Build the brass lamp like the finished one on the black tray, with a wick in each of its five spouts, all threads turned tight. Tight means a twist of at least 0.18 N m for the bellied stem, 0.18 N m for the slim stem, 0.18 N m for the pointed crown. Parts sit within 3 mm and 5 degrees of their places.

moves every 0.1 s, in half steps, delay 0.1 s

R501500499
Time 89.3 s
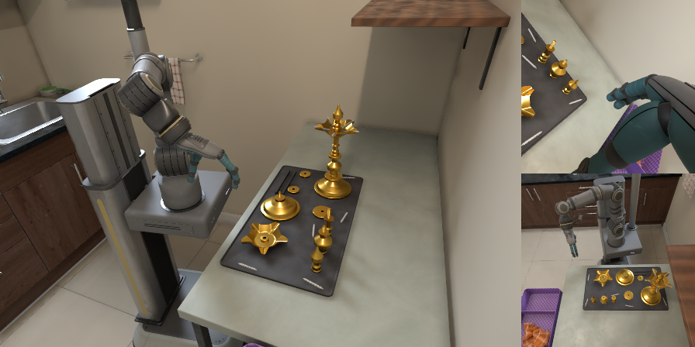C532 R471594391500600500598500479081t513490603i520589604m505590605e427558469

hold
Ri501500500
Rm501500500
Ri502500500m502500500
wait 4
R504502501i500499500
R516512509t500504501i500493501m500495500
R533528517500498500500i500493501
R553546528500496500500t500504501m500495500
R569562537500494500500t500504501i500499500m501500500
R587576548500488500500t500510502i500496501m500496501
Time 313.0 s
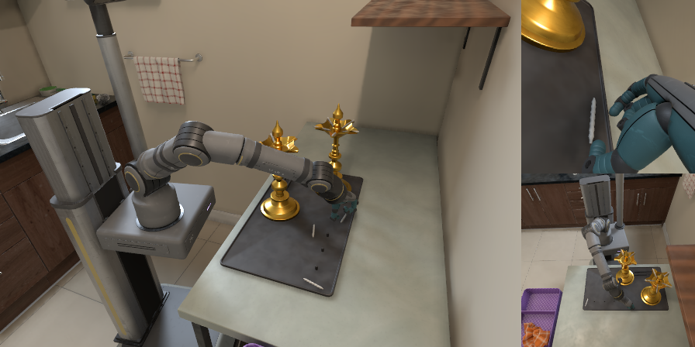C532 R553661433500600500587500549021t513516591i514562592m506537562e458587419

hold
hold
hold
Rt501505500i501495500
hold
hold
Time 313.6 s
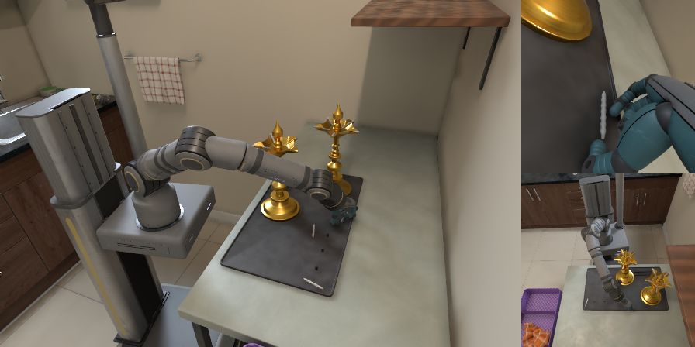C532 R553665433500600501587499549019t514518591i514561591m506537562e459589417

Ri500495500
Rt500502500i500495501
hold
Rt500503500i500495500
Rt501503500i501495500
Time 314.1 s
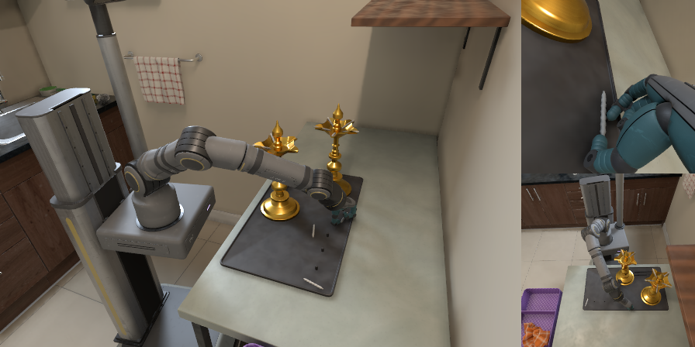C532 R553665433500600501587499549012t514522591i514555592m506537562e459589417

Rt501503500i501495500
Rt501503500i501495500
Rt500503500i500495500
Rt500503500i500495500
Rt500504500i500495500
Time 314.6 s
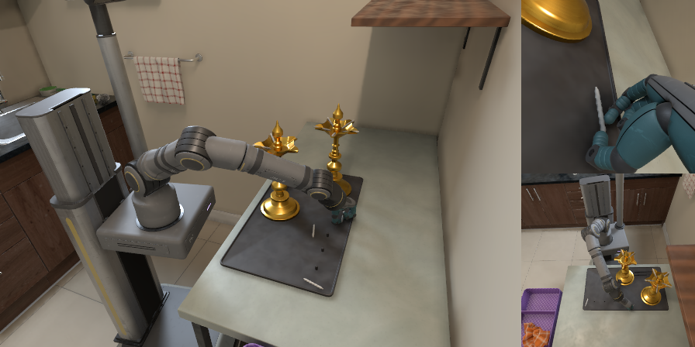C532 R553665433500600501587499549005t515525591i515549592m506537562e459589417

Ri501495500
Rt500504500
Rt500500499i500499499
Rt500502498i500498498m500500499
Rt500503498m500500497
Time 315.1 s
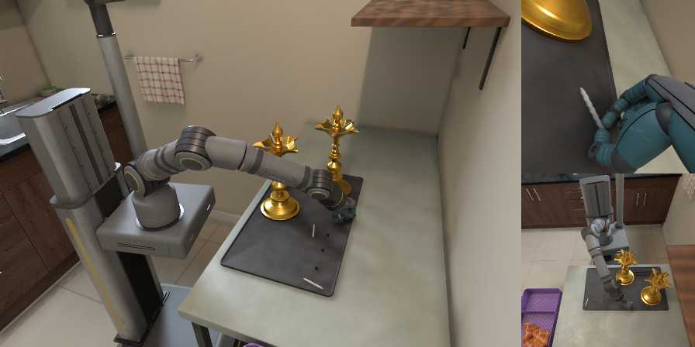C532 R553665433500600501587500549000t515528591i516544592m506537562e459589417

R500494500t501504499i501497499
R500480500m500500497
R498458496m500500497
R495434487t500504498i500496498
R489408476m500500497
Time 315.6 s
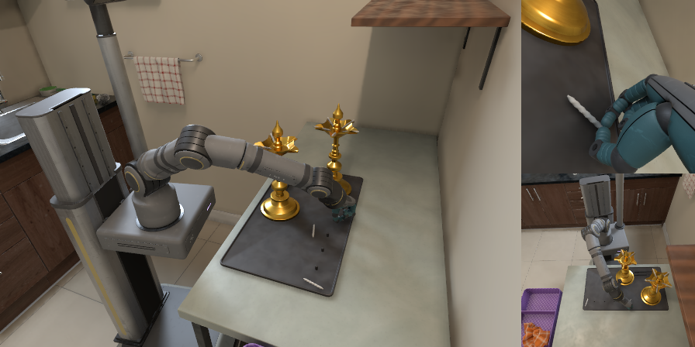C532 R553662433500600501587500549000t515530590i517543591m506537558e458588418

R483386465500502500500t501505498
R479366461m500500498
R478352463t501504499m500500498
R478342480500502500500i501495498m500500498
R479338499
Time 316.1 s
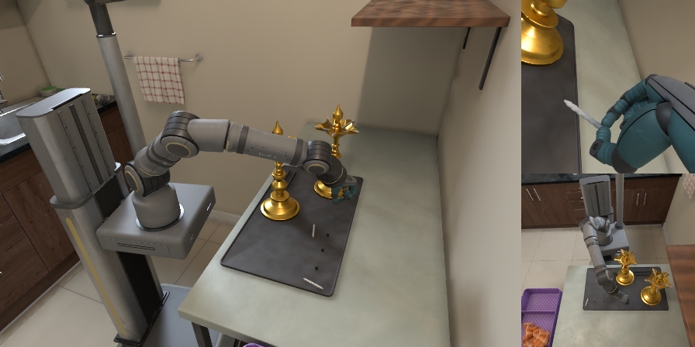C532 R549636426500600501587500548000t515530590i516543591m506537554e450577420

R474342525497498500500
R466348545494492497500
R444366560488482492500
R413390567480468487500e411436545
R389430563475458482500
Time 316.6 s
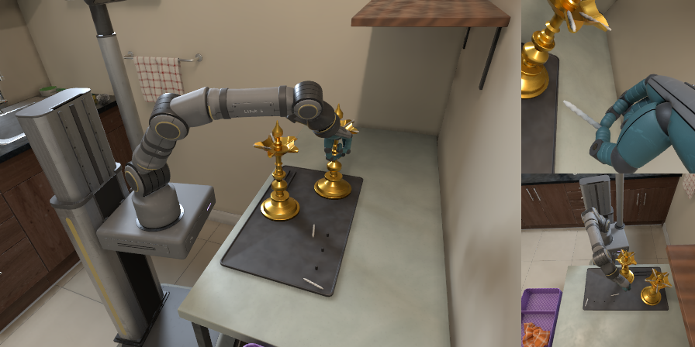C532 R542604432503600496585499553000t515530590i516542592m506537553e440567428

R380470555474456481500
R397508540478462482500
R424534525483472486500
R454538511490482490500
hold
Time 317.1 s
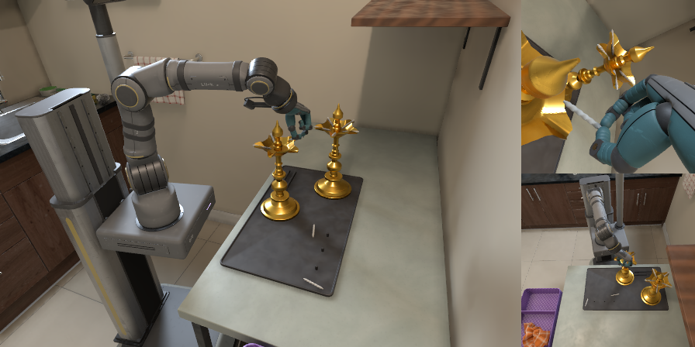C532 R521600442519597483567499574000t515530590i516542592m506537553e420558447

hold
hold
hold
hold
R503508497501502501500
R504516496503502503500
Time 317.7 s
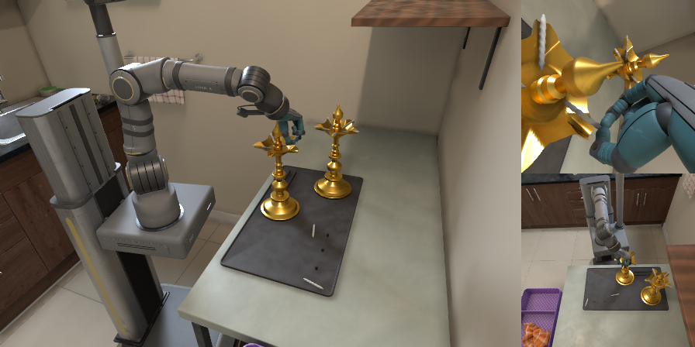C532 R519602442521596483566499575000t515530590i516542592m506537553e419558449

R505522494504502504500
R505520494506502503500
hold
hold
R500502497
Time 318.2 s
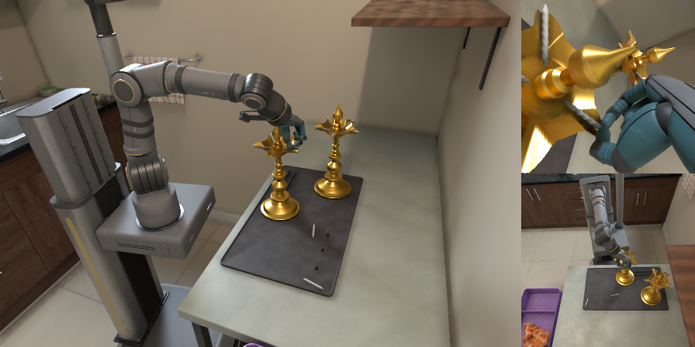C532 R520606441519597485567498575000t515530590i516542592m506537553e420558446

hold
hold
hold
Rt500502499i500498498
R501498499t500500499i500499500
Rt500499500i500501500
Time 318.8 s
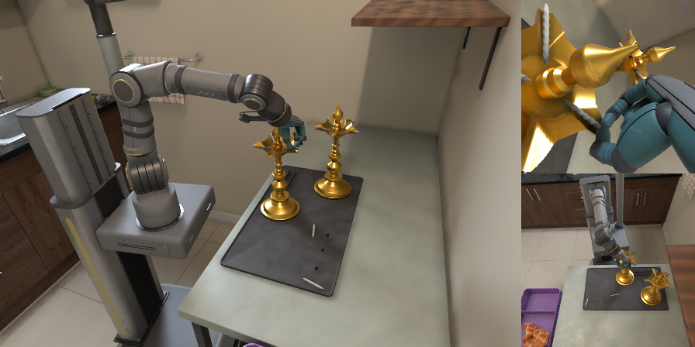C532 R520606441519597485567498575000t515530590i516543592m506537553e420558446

Rt500498500i500502500
Rt500497500i500503500
Rt500496500i499505500m500500501
Rt500493500i499510500m500499504
Rt500496500m500500505
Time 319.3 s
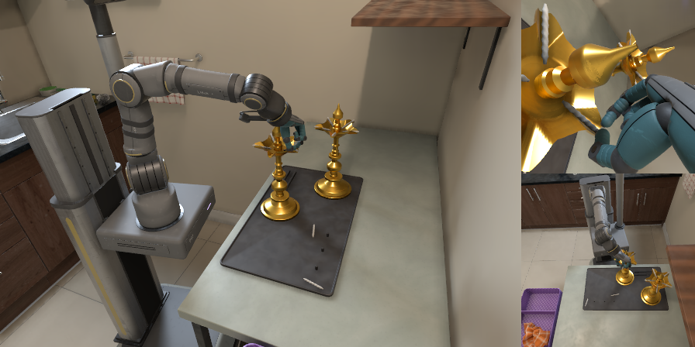C532 R520606441519597485567498575002t514527590i516546592m506537554e420558446

Rt500499500m500500505
Rm500500505
hold
hold
R500490497m499500501
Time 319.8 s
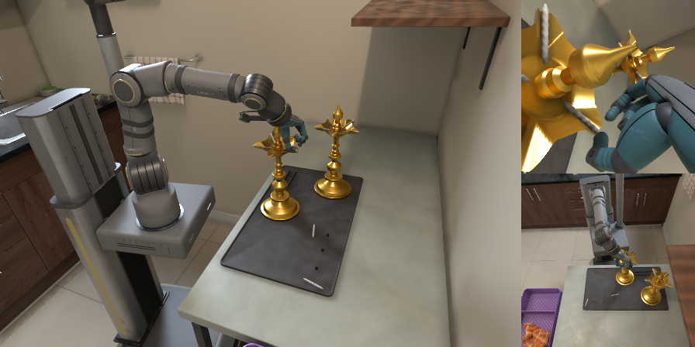C532 R520606441519597485567498575008t514524590i515554592m506536561e420558446

R500472497500502500500
R503464476501506501500m500500501
R507468443502510504500
R511488403504516507500
R514514374506520508500
